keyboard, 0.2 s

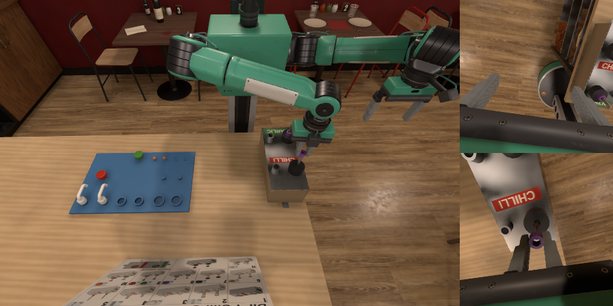R 232 545 430, 0 100 0, 100 0 -9, 20. L 467 441 483, 0 100 0, -100 0 0, 110. Base. Camera 758, -1 79 62, 100 1 0

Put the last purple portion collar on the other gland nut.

R> f19 x20
